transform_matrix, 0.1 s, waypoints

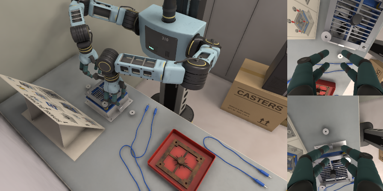R 423 -193 139, 0 1 -100, -98 19 0, 28, tips 19 -22 131, 19 22 131, -19 22 131, -19 -23 131. L 475 22 138, 1 0 -100, -96 -29 -1, 29, tips 18 23 131, 19 -22 131, -19 -22 131, -19 22 131. Base. Camera 786 460 806, -47 -41 -78, -63 78 -3
right matrix: -0.192 -0.981 -0.001 0.423 -0.981 0.192 0.012 -0.193 -0.012 0.003 -1.000 0.139; gripper: 0.028; thumb: 0.019 -0.022 0.131; index: 0.019 0.022 0.131; middle: -0.019 0.022 0.131; ring: -0.019 -0.023 0.131
left matrix: 0.289 -0.957 0.013 0.475 -0.957 -0.289 -0.001 0.022 0.005 -0.012 -1.000 0.138; gripper: 0.029; thumb: 0.018 0.023 0.131; index: 0.019 -0.022 0.131; middle: -0.019 -0.022 0.131; ring: -0.019 0.022 0.131
base: 0.000 0.000 0.000

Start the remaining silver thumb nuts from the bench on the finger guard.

right matrix: 0.750 -0.661 -0.001 0.452 -0.661 -0.750 0.008 -0.240 -0.006 -0.006 -1.000 0.094; gripper: 0.029; thumb: 0.018 -0.022 0.131; ring: -0.019 -0.022 0.131
left matrix: 0.867 -0.499 0.001 0.437 -0.499 -0.867 0.002 0.064 0.000 -0.003 -1.000 0.095; thumb: 0.018 0.022 0.131
